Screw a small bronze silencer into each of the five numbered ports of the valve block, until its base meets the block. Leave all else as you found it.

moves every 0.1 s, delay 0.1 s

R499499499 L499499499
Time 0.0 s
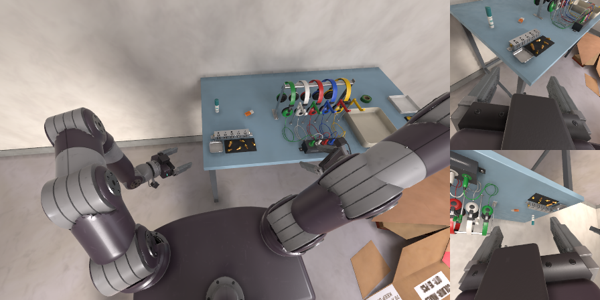C558 R585657341460567563426517435094e589553294 L454676349563545563570502429094e418581310

R495500502 L497499499500499500500
R488502508501502501479 L493499499500498500500
R478508517501503503500 L487499500500497500500
R469515525501504504465 L482500500500495500500
R463520529502505504500 L483500500500495500500
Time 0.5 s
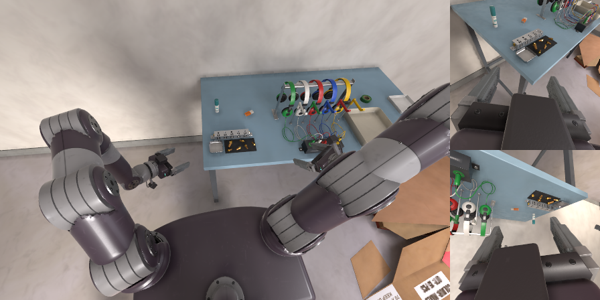C558 R577661348460565565423515438094e587556301 L450676349560545566573502432094e415580309

R462522530502506504460 L486500499500496500500
R464522528502505505460 L491499499
R467521526502504504467 L496499499500499500500
R469520524502504504482
R470519523502505504500
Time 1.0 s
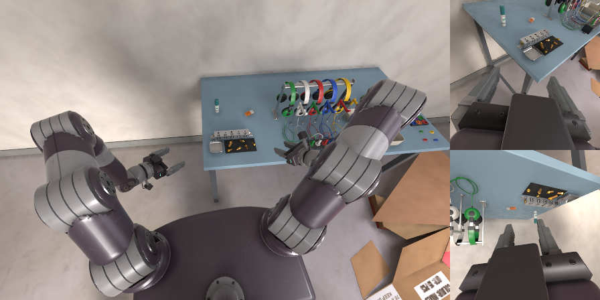C558 R558673363461561569418510444036e580568319 L446676349558545568576502435094e413580307

R469520524502505504487
R466523525502504504500
R464525526501504505500
R464527527501505505500
R466529527502505505500
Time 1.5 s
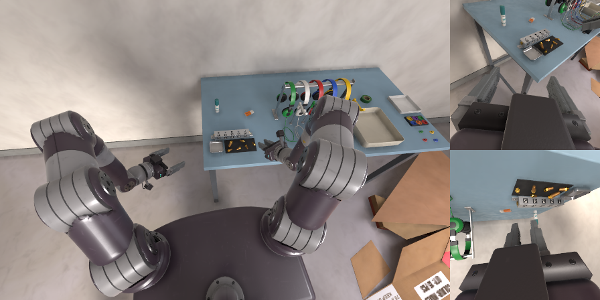C558 R541686376462556573413504451023e561585325 L446676349558545568576502435094e413580307

R468530525502504504500
R474527519501503504500
R482523513
R490517507501502501500
Re493514486 Le500500501
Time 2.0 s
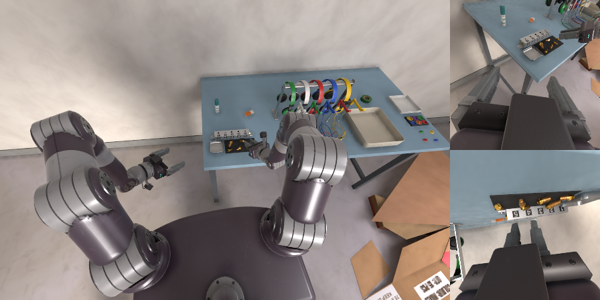C558 R530699385462553576411500455023e551599328 L446676349558545568576502435094e413580307

hold
R500498498500500500500 L500499498
R500499499
hold
R501500500
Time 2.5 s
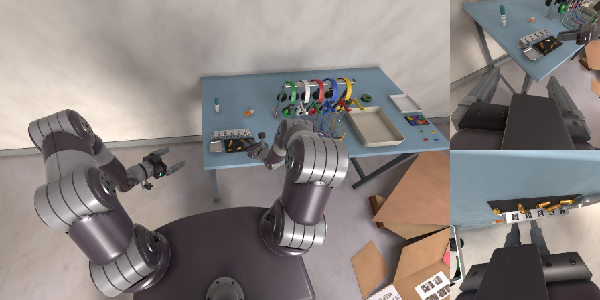C558 R529699386463553576410500456023e549601325 L446675349558545568576502435094e413579307

R501506500
R502514500500499500500
R502516500
R501512499
R500509499
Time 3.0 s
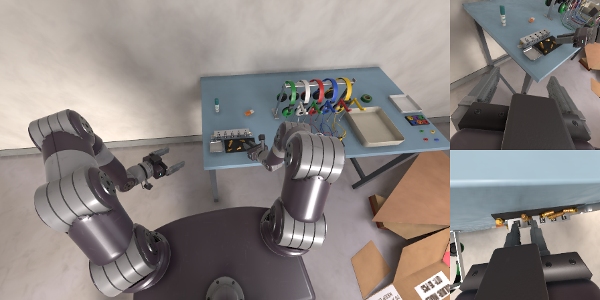C558 R529705386462553576411500455023e550607326 L446675349558545568576502435094e413579307

R500506499
hold
hold
R501499499500500500477
hold
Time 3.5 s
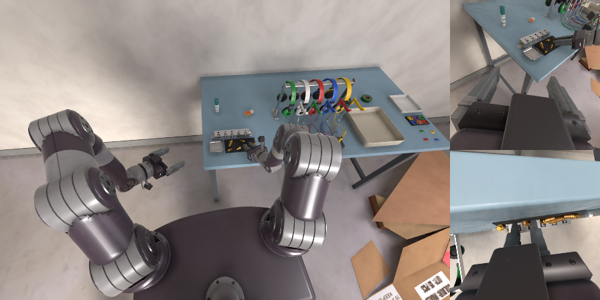C558 R530707386462553576411500455011e550609326 L446675349558545568576502435094e413579307

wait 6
R500499499
hold
hold
R500491499
R498484500501498497500e497487490
